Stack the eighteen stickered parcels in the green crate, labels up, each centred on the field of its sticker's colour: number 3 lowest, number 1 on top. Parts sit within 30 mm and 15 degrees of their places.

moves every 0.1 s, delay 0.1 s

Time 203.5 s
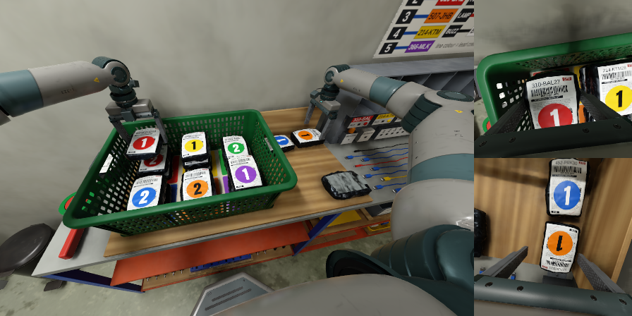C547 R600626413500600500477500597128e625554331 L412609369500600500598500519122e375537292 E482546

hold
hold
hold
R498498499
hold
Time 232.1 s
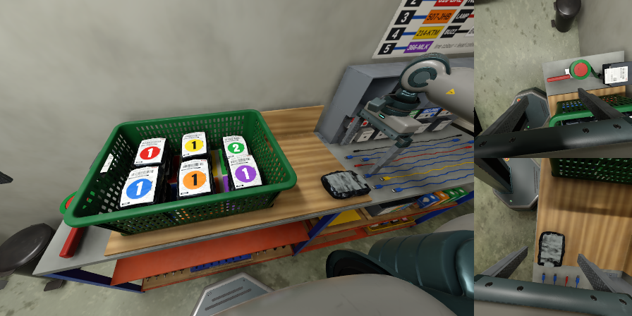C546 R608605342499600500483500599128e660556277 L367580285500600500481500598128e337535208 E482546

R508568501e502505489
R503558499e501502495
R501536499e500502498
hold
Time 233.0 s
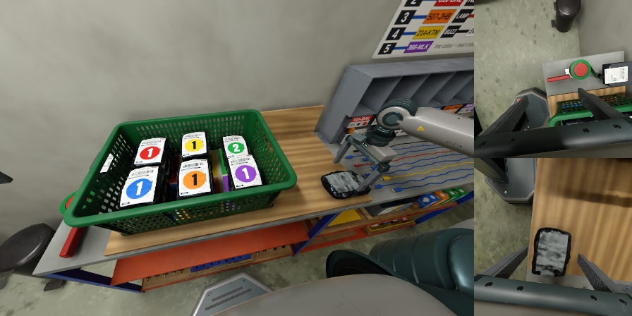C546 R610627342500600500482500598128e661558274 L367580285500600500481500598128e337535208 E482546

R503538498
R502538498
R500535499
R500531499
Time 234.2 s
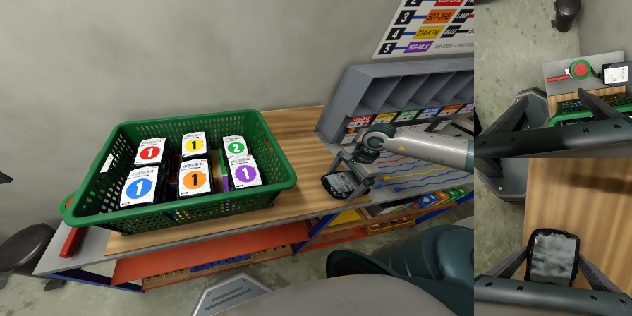C546 R610646342500600500482500598119e660558276 L367580285500600500481500598128e337535208 E482546

R500499499500500500490
R500495499500500500490 L503499500500500499500
R500476500 L519494508501500495500
R498453500500500501500 L538488516502500491500
R491436501499500505500e500502495 L553484523503500487500
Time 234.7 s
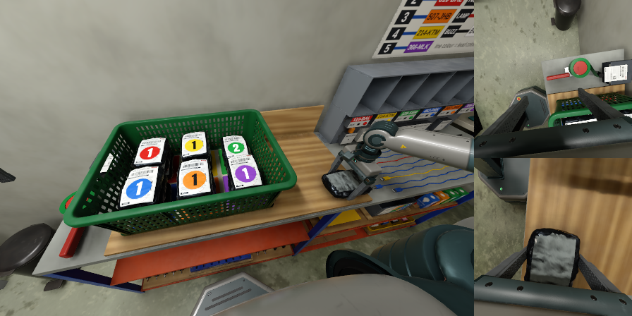C546 R610640342500600500482500598119e661558274 L372579287504600501481500598128e338533211 E482546

R482431500498500510500 L559482525503500486500
R471438502497499516500 L561482526503500485500e506481528
R463446502496499520500 L561481526503500484500e507481528
R458454503495499523500 L561481526504500484500
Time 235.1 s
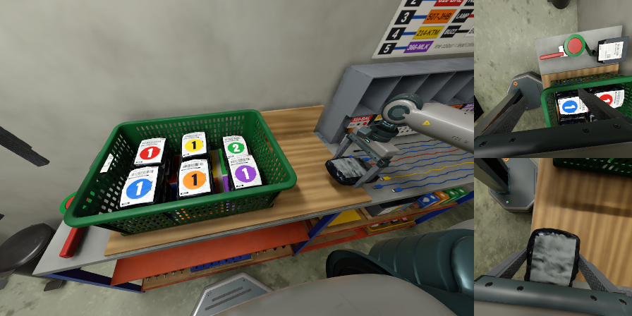C546 R602619342485599497481500598119e661558274 L392573296520598504481500598128e340527221 E482546

R457456503495500525500 L560480526504500484500
R457457502495500525500 L560481526504500484500
R457457503495500525500 L560481526503500484500e509489531
R456457503495500525500 L560480525503500484500e510489530
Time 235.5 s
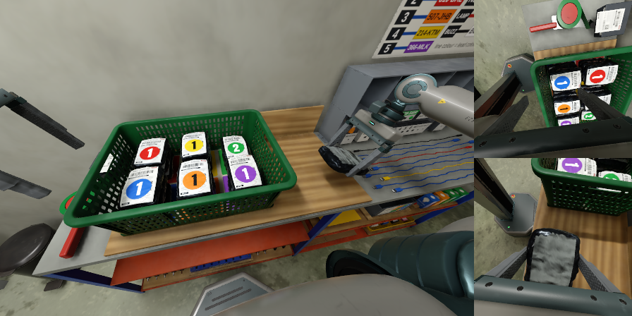C546 R588605343458590491481501598119e660558277 L412567305537593507481500598128e342523231 E482546

R456457503495500525500 L560480526504500484500e511490531
R457456503496500525500 L560480526504500484500e510494531
R457455502496500524500 L560479526504500484500e511495533
R458455502496500524500 L559479525504500484500e512496533
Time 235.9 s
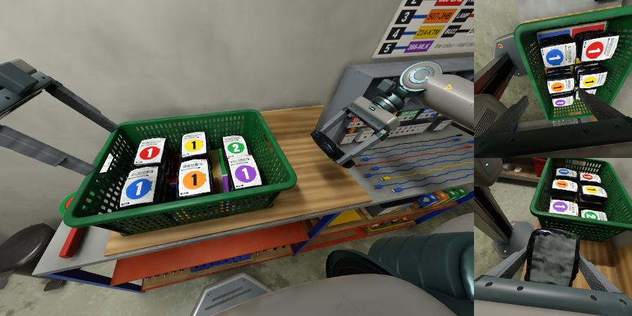C546 R574591345434574487481500598119e659557281 L433561314552585510481500598128e346519241 E482546

R458455503495500525500 L559479525504500484500e513498534
R459455503495501525500 L559479525503499484500e514500535
R460454503495501525500 L559479526503499484500e516500536
R460454503495501525500 L559479526504500484500e517501537
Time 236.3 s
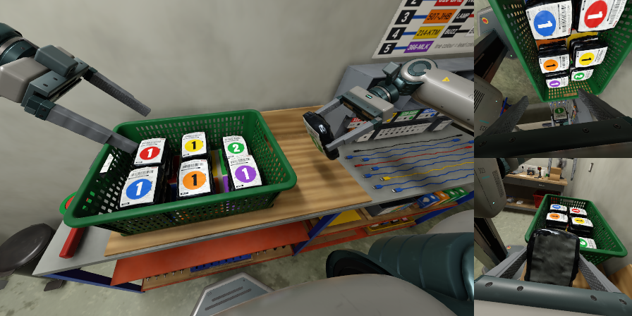C546 R560576346416552483481501598119e658556284 L453554323566574512481501598128e351518253 E482546

R460453503495500525500 L559478526504500484500e518502537
R460453503495500525500 L558478525504500484500e519504537
R461454503496500524500 L558478525504499484500
R461454503496500524500 L558478525504500484500
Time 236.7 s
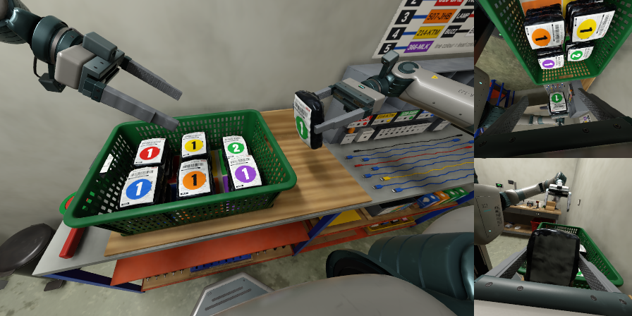C546 R546561347405525481480500598119e656554289 L473547332578561515481500598128e358518265 E482546

R462454503495500524500 L558477525504500484500
R462454503495500525500 L558478526503500484500
R463454503495501525500 L557478526503499484500e529509539
R464453503495501525500 L557480525503499485500
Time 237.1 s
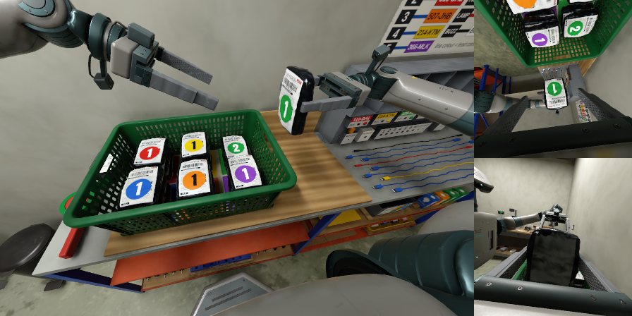C546 R534546349402496480480500598119e653553296 L492540341587546516481501598128e367521278 E482546

R465454503495501524500 L556483523504499486500
R471461503496500520500e484495526 L555491519503500489500
R477471502497500516500 L552500515502500493500
R487482500 L547506511
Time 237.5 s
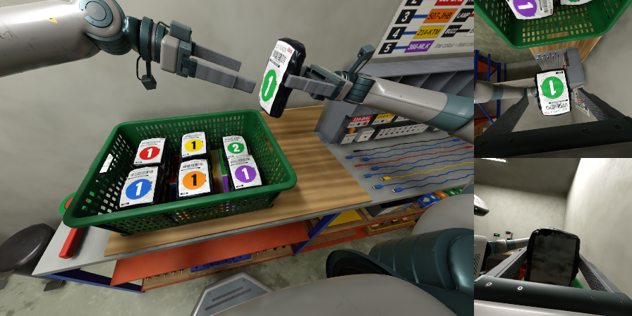C546 R523533350406472481480500598119e648552304 L511537348592534517481501598128e378523290 E482546

L541510507501499498500
R498496498 L535511505
R499498498500500501500 L530510504
R498498498 L520506502
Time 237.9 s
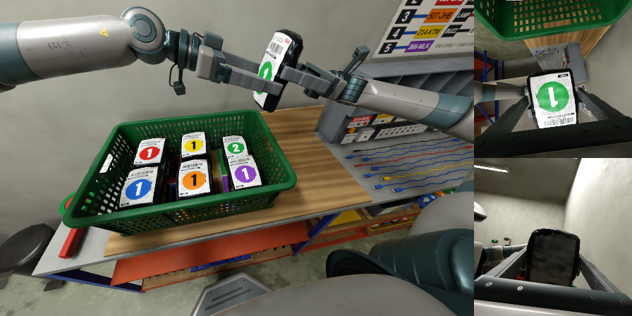C546 R522531351407468482481500598119e647552305 L524540351593533518481500598128e387522297 E482546

L510503501
hold
hold
hold
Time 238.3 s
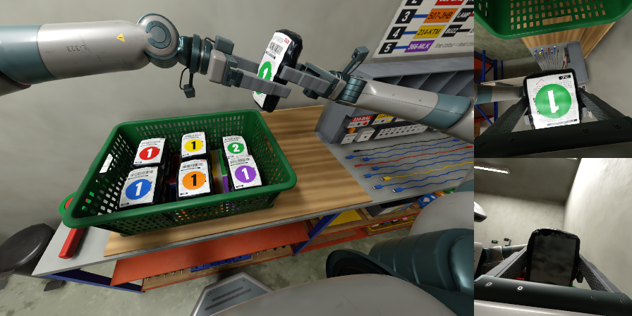C546 R522531351407467482481500598119e647552305 L527541351593533518480500598128e390522298 E482546

hold
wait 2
R499498497 L497499498
hold
hold
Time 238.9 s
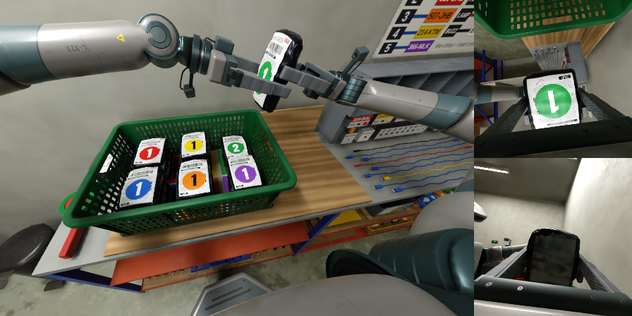C546 R522531350407467482481500598119e647552305 L527542351593533519480500598128e389522298 E482546

hold
hold
L499499498500500500460
L499499498500500500460
L499499498500500500460
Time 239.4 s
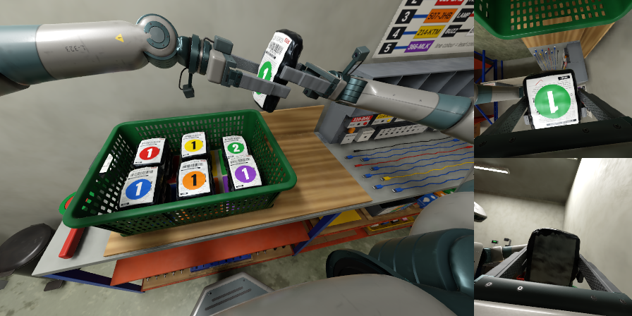C546 R522531350407467482481500598119e647552305 L527542351593533518480500598119e389522298 E482546

L499499498500500500490
L499499498500500500490
L499499498500500500490
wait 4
R499498498500500500510
hold
hold
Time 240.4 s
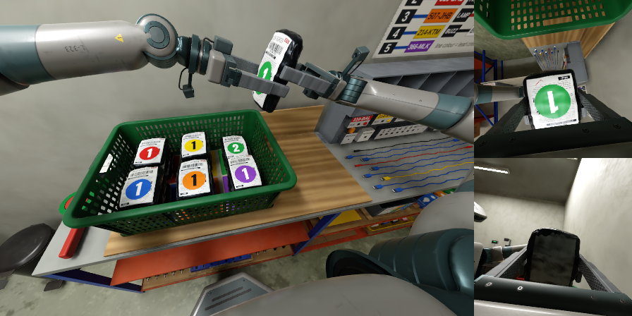C546 R522530350407467482481500598128e647552305 L526542351593533518480501598119e389522298 E482546

hold
R508502500 L494497499499500501500
R525509504 L482498498496499502500
R539515506501500497500 L475501500491497505500
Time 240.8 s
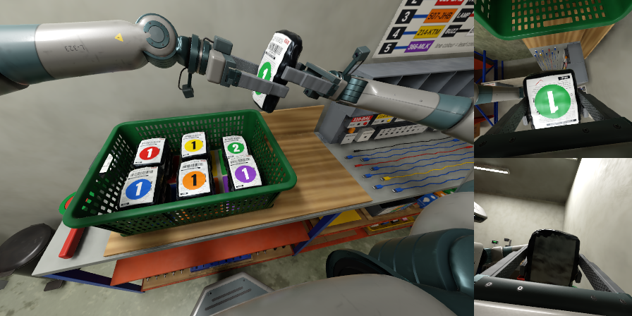C547 R524531351407467482481500598128e648553303 L525542351592534518480502598119e388522297 E482546

R542521504502500491500 L478509503486495508500
R535522500503500484500 L485517507483493510500
R526522496504500479500 L491522509481491511500
R518520495505500477500 L492523510481490511500
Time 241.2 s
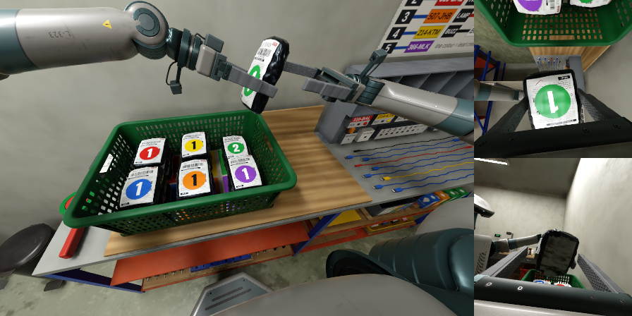C546 R537539352404481481481501598128e652554296 L519547354587547517472517595119e389516295 E482546

R513519494505500476500 L491523510481490512500
R512519494505500476500 L490522510482489512500
R513519494505500475500 L490522510483489512500e527475501
R514519494505500475500 L491522510484488512500
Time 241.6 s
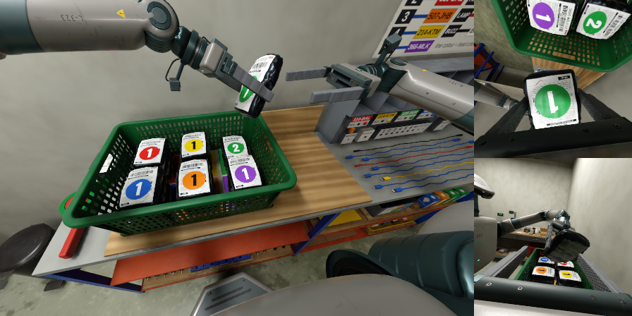C546 R542546350402509481481500598128e654553293 L516555357577562515458533585119e396507295 E482546

R515519494505500475500 L491522510484487512500
R515519494505500476500 L491521510484486512500
R515518494505500476500 L490521510485486512500
R515518494506500476500 L490521510485486512500
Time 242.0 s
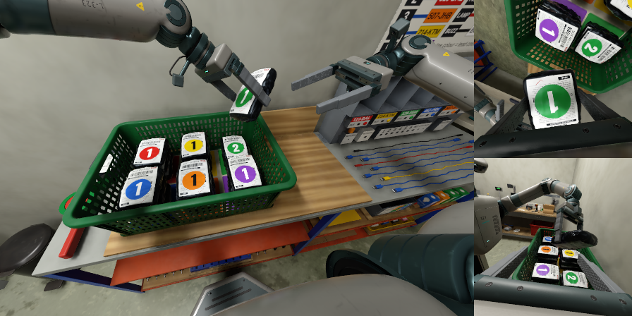C546 R547552349409537482481501598128e654551293 L513563361566574513441541570119e406500295 E482546

R516518494506500476500 L490521510486485513500
R517518494505500475500 L490521510487484513500
R517517494505500475500 L490521510488484513500
R517517494505500475500 L490521510489484513500
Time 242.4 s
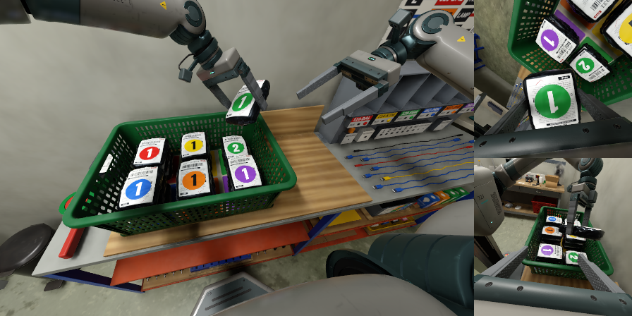C546 R553559347423562485481500598128e652549295 L510571365551585510424540550119e418496297 E482546

R517517494505499476500 L490521510489483513500
R518517494505499476500e493486510 L490520510490483513500
R519516494505500476500e493488511 L490520510490482513500
R519515494505500475500e493487511 L489520510491482514500
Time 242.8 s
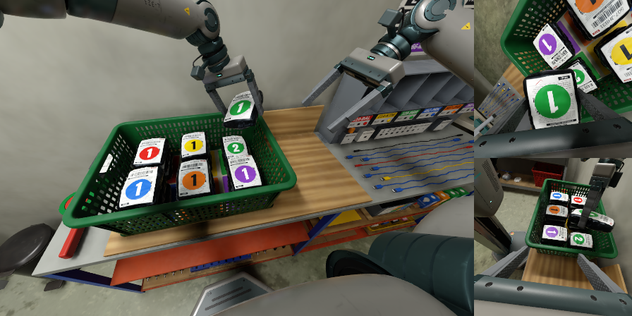C546 R559565346443582489481500598128e651546297 L507579369536593507410533529119e431496299 E482546

R520515494505500475500 L489520510492482514500e535514512
R519515495505500475500 L490520510493482514500e529522515
R519514495505500476500 L490520510494482514500e524528517
R519513495504500476500 L490523510495481514500e524532518
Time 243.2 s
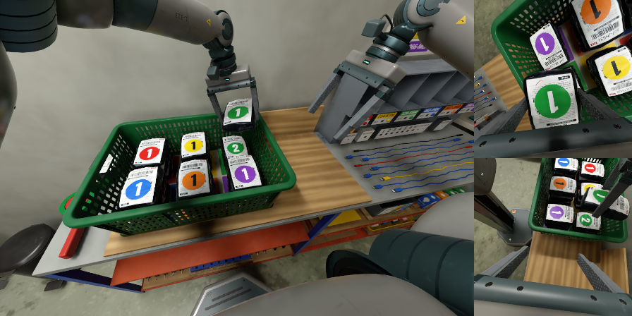C546 R566571344469595494481500598128e648542301 L503586373519598503402519506119e441501303 E482546

R520513494504500476500 L490528510495481514500e525537519
R519511495504500478500 L490538508496483513500e521543520
R515509496504500482500 L492550507497486511500e513551521
R510506497503500487500 L494551504499491508500e505548519
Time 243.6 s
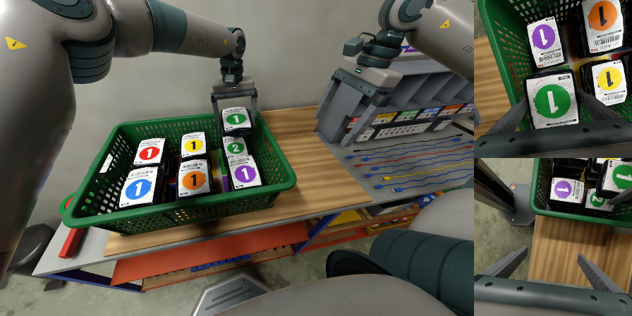C546 R572575343494600499481500598128e645539305 L500598376503600500401503485119e447513309 E482546

L496535501500495504500e501534513
hold
L500501498
hold
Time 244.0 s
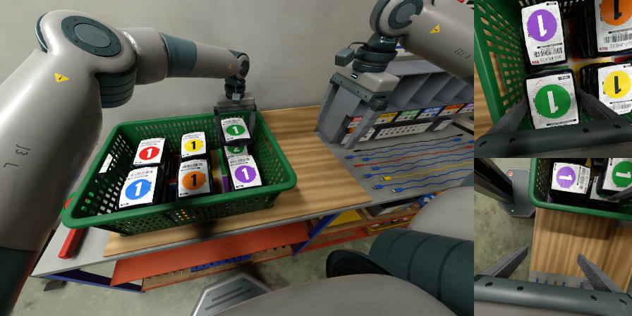C547 R574576342500600500481500598128e644538306 L500607377500600500402500481119e447521312 E482546

hold
hold
hold
hold
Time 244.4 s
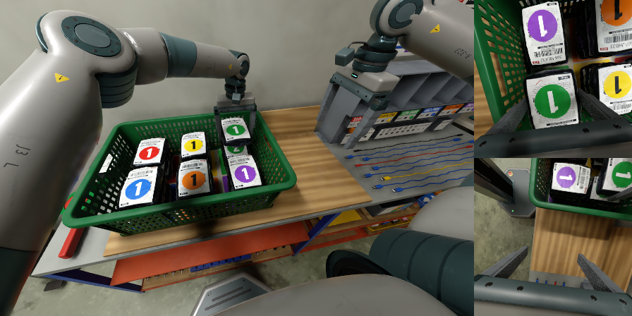C547 R574576343500600500481500598128e644538306 L500607377500600500402500481119e447521312 E482546

hold
R499499499
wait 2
L499512499e498516505
L499524498e496524508
L499531498
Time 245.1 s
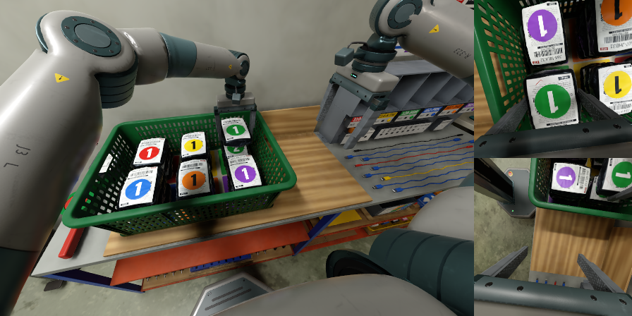C546 R574576343500600500481500598128e644538307 L500609377500600500402500481119e446524313 E482546

L499528499
L499521498
L499517498
L499509498
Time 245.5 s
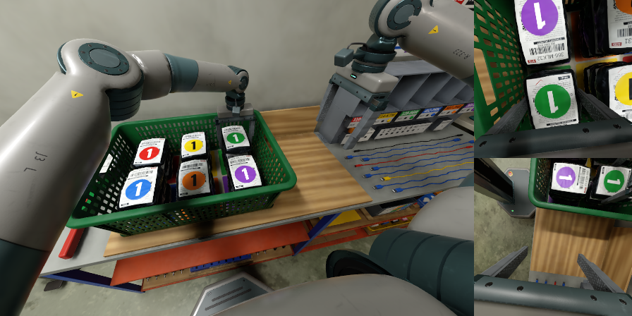C547 R574576343500600500481500598128e644538306 L500619377500600500402500481119e445530315 E482546

hold
hold
hold
hold
hold
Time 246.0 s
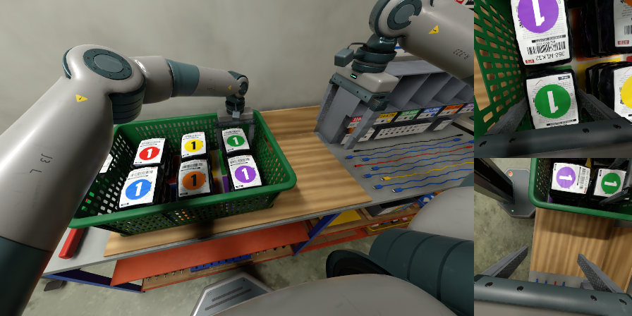C547 R574576343500600500481500598128e644538306 L500621377500600500402500481119e445531315 E482546

hold
hold
hold
L499497499500500500510
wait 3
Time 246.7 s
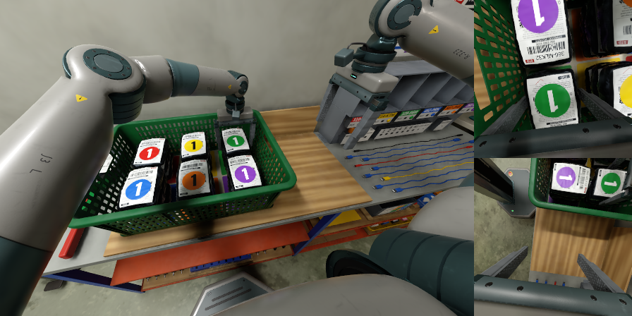C546 R574576343500600500481500598128e644538306 L500621377500600500402500481128e445531315 E482546

L500488498
L500468498
L498448497
L496436496
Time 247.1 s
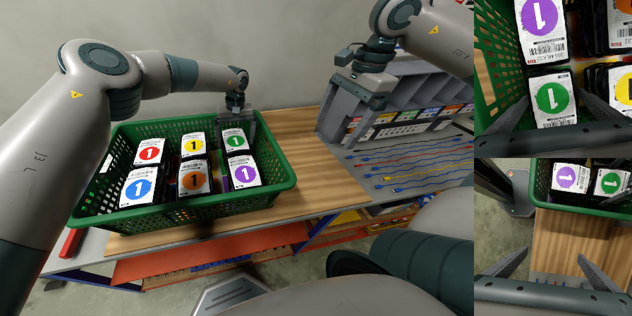C547 R574576343500600500481500598128e644538306 L500613377500600500402500481128e445526314 E482546

L490434492
L483437487
L473444479
L462453473
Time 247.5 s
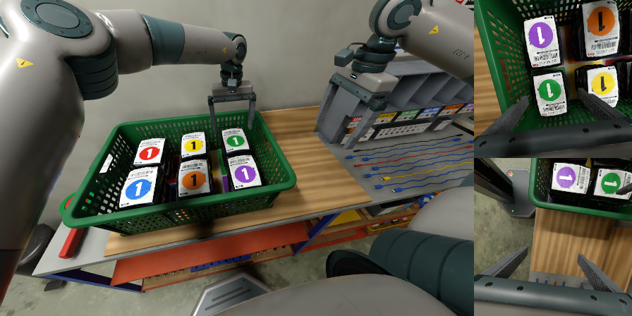C546 R574576343500600500481500598128e644538306 L495592374500600500402500481128e439513309 E482546

L454463466
L449471463e447467475
L447476461
L447478461
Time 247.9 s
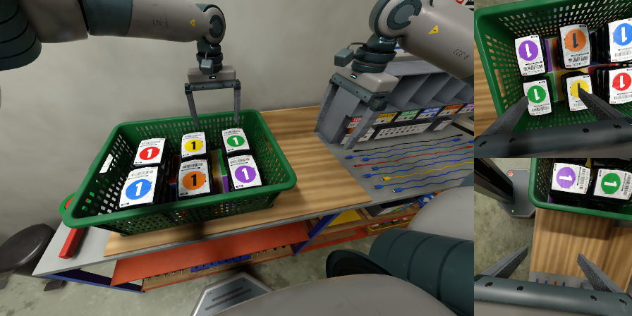C546 R574576343500600500481500598128e644538306 L479581363500600500402500481128e421501301 E482546

L447479461
L446479461
L455483467
L471489478
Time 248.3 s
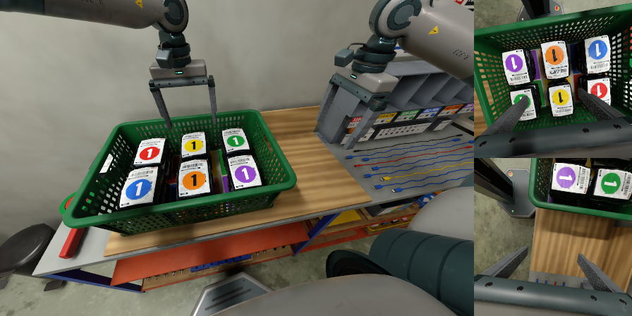C546 R574576343500600500481500598128e645538306 L462574351500600501402500481128e403494289 E482546

hold
hold
hold
hold
